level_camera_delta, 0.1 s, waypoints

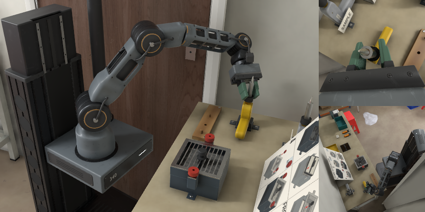R 318 611 1091, 15 64 -75, -98 -1 -20, 29. Base. Camera 740, 1 52 86, 100 -2 0

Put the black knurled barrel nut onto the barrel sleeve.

R501501501501500499515 B500500500
